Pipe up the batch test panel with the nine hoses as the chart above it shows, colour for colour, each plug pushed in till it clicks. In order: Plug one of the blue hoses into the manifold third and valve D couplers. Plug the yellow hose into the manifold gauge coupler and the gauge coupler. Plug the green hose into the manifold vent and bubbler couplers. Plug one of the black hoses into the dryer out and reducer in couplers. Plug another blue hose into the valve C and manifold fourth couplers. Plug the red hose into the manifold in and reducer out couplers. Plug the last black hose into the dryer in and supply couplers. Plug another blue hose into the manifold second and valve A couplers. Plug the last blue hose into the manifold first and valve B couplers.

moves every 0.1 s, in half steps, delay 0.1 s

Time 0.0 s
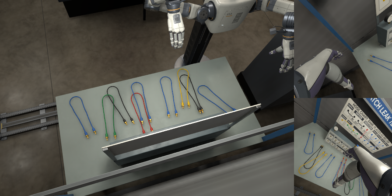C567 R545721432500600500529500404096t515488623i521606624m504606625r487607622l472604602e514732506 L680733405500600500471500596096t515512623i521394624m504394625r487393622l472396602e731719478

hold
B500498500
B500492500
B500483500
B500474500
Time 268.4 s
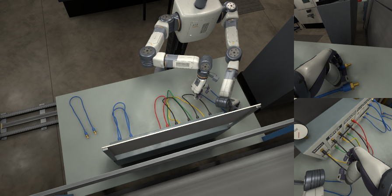C567 R594783377556581484426541446014t517526606i517568608m506543574r490540566l478539560e509752421 L662838374535589470435500424014t518473606i517433607m506456574r490460566l479461560e647780446

Lt499496501i500504501
hold
Lt500496500i501505500
Lt500499500i501505500
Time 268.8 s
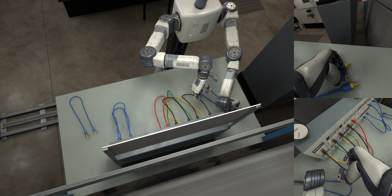C567 R594783377556581484426541446014t517526606i517568608m506543574r490540566l478539560e509752421 L662838374535589470435500424010t518471607i518436608m506456575r490460566l479461560e648780446

Lt500502500i501505500
Lt499503500i500505500
Li500505500
Li500505500
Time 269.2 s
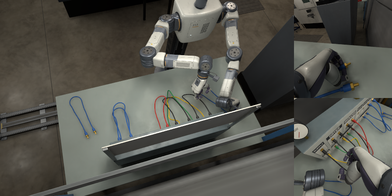C567 R594783377556581485426541446014t517526606i517568608m506543574r490540566l478539560e509752421 L662838374535589470435500424008t518472606i518442608m507456574r490460566l479461560e648780446

Li501505500
Lt500497500i501502499m500500499
Lt501487496i502509494m500500497r500500498l500500498
Lt502479491i503515488r500500497
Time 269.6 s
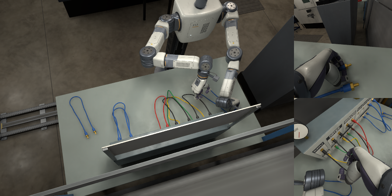C567 R594783377556581484426541446014t517526606i517568608m506543574r490540566l478539560e509752421 L662838374535589470435500424007t518473606i519445608m507456574r490460566l479461560e648780446

Lt502479489i504518486m500500497l501500497
Lt502479488i505521485m500500497r500500497
Lm500500497r500500497l501499497
L500504500i505522485m500500497
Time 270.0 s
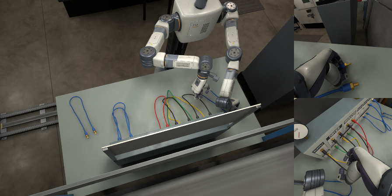C567 R594784377556581485426541446014t517526606i517568608m506543574r490540566l478539560e509752421 L662838374535589470435500424002t519467606i519444608m507456570r490460562l479461556e647780446

Lm500500497r500500497l500500498
R504502499 L500500500m500500497r500500497l500500498
R534518494495500506500 L501470504499500502500e538484502
R566538491493500510500 L505436511495502504500m500500497r500499498l500499498
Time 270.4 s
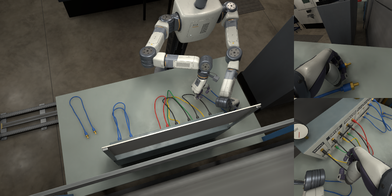C567 R595784377556581484426540446014t517526606i517568608m506543574r490540566l478539560e509752421 L662838374534589471434500424002t519467606i518443609m507456566r491460559l479460554e647780446

R574542491491498513500 L512436521489504505500t501483490i505521485m500500497l500499498
R567536493493498510500 L515462537483504507500t501481488i505523482r499499498e611456518
R556530492492500509500 L513476544482506509500m500499498r499499499l500499499e607460525
R562536491492500509500 L514476554478508510500e609450537
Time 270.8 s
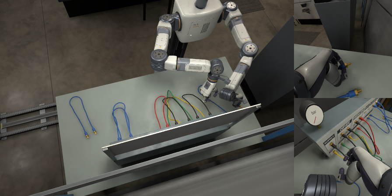C567 R609792375549585480424531443014t517526606i517568608m506543574r490540566l478539560e523753417 L664827379530587461433490427002t518466606i518443609m507456563r490459557l479459551e667772448

R574544491491500511500 L519476565475508514500r500498499e611436551
R587548490489500513500 L523476572471510515500e607438561
R589550491488498516500 L524476576471510517500e601454569
R585546490489498513500 L524474574473510516500
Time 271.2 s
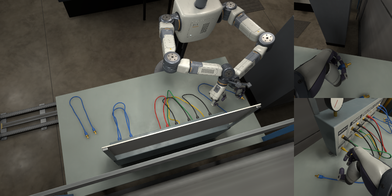C567 R625802372541588474421520441014t517526606i517568608m506543574r490540566l478539560e542755415 L667821392519579442429470436002t518466606i519443609m507455562r490457556l478459551e691760458

R582548489489500513500 L521476573473510516500
R584550488489500513500 L518476570471510515500
R587550490489498512500e609552531 L519476567471508515500t501484491i504521485l500499499
R573558492491498511500e590574532 L513484546482506509500t501489493i504517488m500500499r500499499
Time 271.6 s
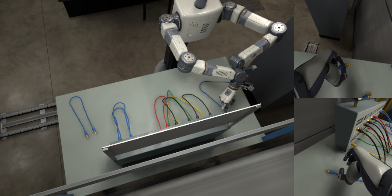C567 R643813369532589468421507440014t517526606i517568608m506543574r490540566l478539560e565760418 L671815407506567426429450450002t518466606i519443609m507455562r490457556l478459551e710756475

R552570493492500509500e570568534 L505494517t500493496i502513492
R527570492e545552525 Li503514491
R507560496 Lt500494496m500500501
R498536499498500501500
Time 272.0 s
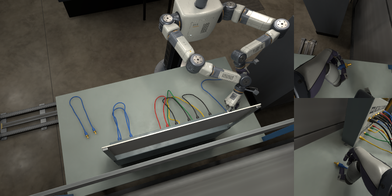C567 R653826368528589465421501439014t517526606i517568608m506543574r490540566l478539560e581773425 L672814411502563422430445454003t518467607i519443609m507455561r490457555l478458550e716756482

R501514502 Lt501493496
hold
R500500500
hold
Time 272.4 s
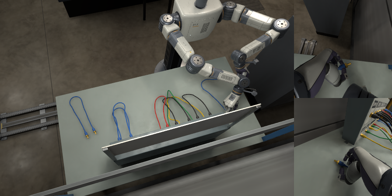C567 R653830368527589464421500439014t517526606i517568608m506543574r490540566l478539560e582776426 L672814411502563422430445454003t518467607i518443609m507455562r490457555l478458550e716756482

hold
hold
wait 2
R499500498
hold
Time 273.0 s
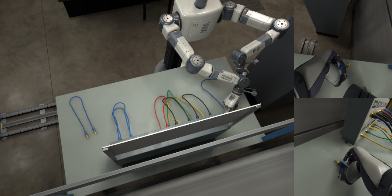C567 R653830368527589464421500439014t517526606i517568608m506543574r490540566l478539560e582776426 L672814411502563422430445454003t518467607i518443609m507455562r490457555l478458550e716756482

hold
R495522483500510500500
R491544469500520500500
R493548477500516500500
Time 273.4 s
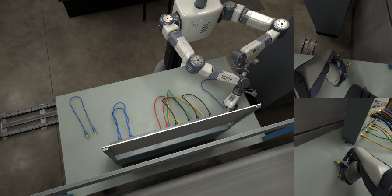C567 R652831366527589463419500441014t517526606i517568608m506543574r490540566l478539560e583777427 L672814411502563422430445454003t518467607i518443609m507455562r490457555l478458550e716756482

R500536492
R498520501
hold
R500506500t500500501
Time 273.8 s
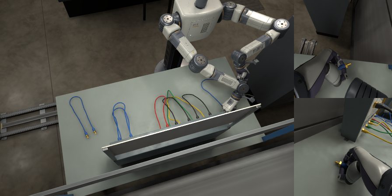C567 R651838363524589461415500447014t517526606i517568608m506544573r490540566l478539560e588781431 L672814411502563422430445454003t518467607i518443609m507455562r490457555l478458550e716756482

Rm500500501
Rm500500502
Rt500504500i500495500m500500501
hold
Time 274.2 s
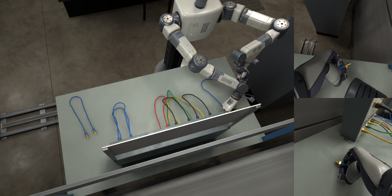C567 R651838363524589461415500447014t517527606i517568608m506543573r490540566l478539560e588781431 L672814411502563422430445454003t518467607i518443609m507455562r490457555l478458550e716756482

Rt500504500
Ri501495500
Rt500497500i501495500
hold
